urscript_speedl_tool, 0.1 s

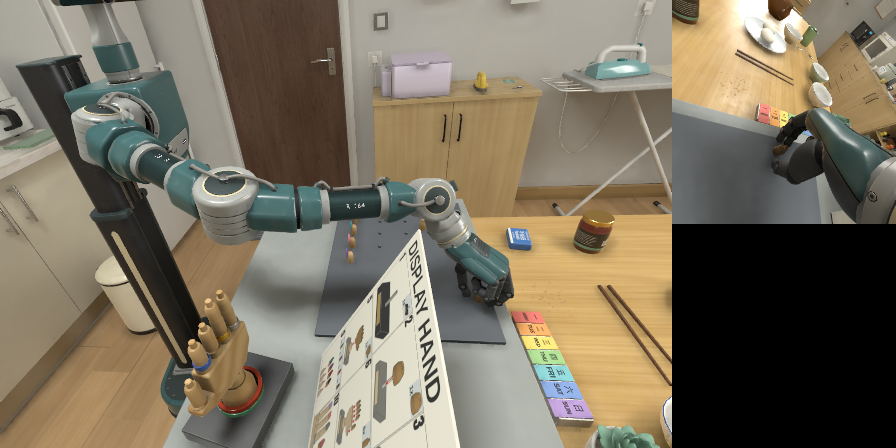R 228 488 460, 0 100 -1, 90 0 -44, 26, tips 15 26 124, 24 67 125, 6 68 125, -10 40 66, -21 39 60. Base. Camera 513, -5 55 83, 100 9 0

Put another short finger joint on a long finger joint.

speedl(in_tool([0.000, 0.000, 0.000, 0.00, 0.00, 0.00]), a=5)
rq_move(188)
set_thumb([-0.001, 0.010, 0.000])
set_index([0.000, -0.016, 0.000])
set_middle([0.000, -0.010, 0.000])
set_ring([0.000, 0.000, 0.000])
set_little([0.000, 0.000, 0.000])
set_base([0.000, 0.000, 0.00])
